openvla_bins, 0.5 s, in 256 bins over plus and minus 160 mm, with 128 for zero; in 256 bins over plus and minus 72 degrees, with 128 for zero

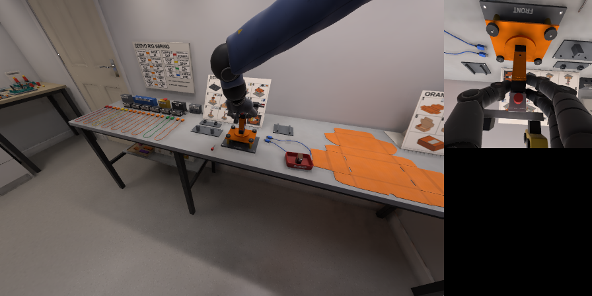R 105 -163 736, 25 13 96, -94 -20 27, 22, tips 0 -23 176, 15 22 178, -15 22 178. Base. Head 3 38. Camera 1282, 0 -78 -62

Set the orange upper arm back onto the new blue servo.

127 130 129 128 128 128 46 128 119 130 128 136 130 128 135 129 128 128 128 128 128
